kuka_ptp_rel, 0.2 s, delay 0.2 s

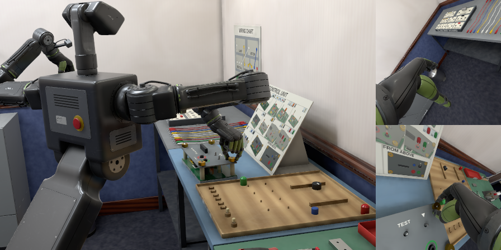R joints 98 46 -111 121 70 -107 154, 402 -271 82, 1 0 -100, 19 -98 0, 9, tips 14 30 124, 16 63 125, 7 45 62, -10 43 56, -22 42 51. L joints 107 104 -64 117 86 -98 29, 300 501 321, 0 0 -100, -94 -35 1, 96, tips 15 12 123, 21 -106 124, 4 -106 125, -13 -107 122, -28 -104 102. Torso joints 360. Base. Camera -821 -1066 579, 75 61 -25, 62 -78 -5

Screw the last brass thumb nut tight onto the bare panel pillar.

R: PTP_REL {A1 -0.08, A2 0.02, A3 0.33, A4 -0.06, A5 0.45, A6 -0.19, A7 1.00}
R: GRIP(0.0)
R: SET_thumb({thumb_x 0.4, thumb_y -1.1, thumb_z 1.0})
R: SET_index({index_x -0.1, index_y 1.0, index_z 1.0})
